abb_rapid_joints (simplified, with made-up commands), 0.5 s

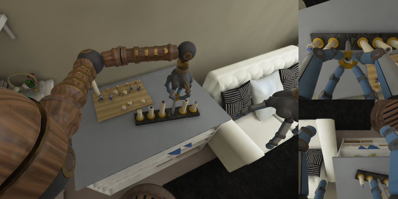R joints 68 98 -92 120 95 -83 -38, 584 -340 278, 2 -1 -100, 0 100 -1, 195, tips 0 -110 179, 109 0 179, 0 109 179, -109 0 179. L joints 34 79 -87 104 80 -96 56, 658 79 209, -1 0 -100, -97 23 1, 34, tips 0 25 177, 29 1 177, 0 -29 177, -28 1 177. Torso joints 385. Base. Head 22 50. Camera 109 27 805, 59 24 -77, 37 -93 0
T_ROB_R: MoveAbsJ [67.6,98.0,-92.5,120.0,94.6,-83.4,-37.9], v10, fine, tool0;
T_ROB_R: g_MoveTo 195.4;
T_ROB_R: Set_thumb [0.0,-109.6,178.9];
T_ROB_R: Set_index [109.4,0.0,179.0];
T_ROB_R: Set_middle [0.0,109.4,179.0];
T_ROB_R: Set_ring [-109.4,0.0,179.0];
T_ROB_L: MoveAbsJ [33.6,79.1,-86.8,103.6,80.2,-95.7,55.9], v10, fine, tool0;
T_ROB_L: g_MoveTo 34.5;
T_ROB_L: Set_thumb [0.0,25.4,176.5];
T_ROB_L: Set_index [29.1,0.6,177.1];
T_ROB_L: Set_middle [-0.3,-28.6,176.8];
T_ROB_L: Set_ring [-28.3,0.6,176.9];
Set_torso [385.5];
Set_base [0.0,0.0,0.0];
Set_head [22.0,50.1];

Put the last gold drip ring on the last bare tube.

T_ROB_R: MoveAbsJ [67.6,98.0,-92.6,120.0,94.5,-83.4,-37.9], v10, fine, tool0;
T_ROB_L: MoveAbsJ [33.8,76.4,-90.1,102.6,76.7,-92.8,55.2], v100, fine, tool0;
T_ROB_L: g_MoveTo 19.4;
T_ROB_L: Set_thumb [0.0,18.7,173.0];
T_ROB_L: Set_index [17.2,-0.4,171.1];
T_ROB_L: Set_middle [-0.2,-17.6,171.7];
T_ROB_L: Set_ring [-17.3,-0.4,171.8];
Set_torso [386.6];
Set_base [0.0,0.2,0.0];
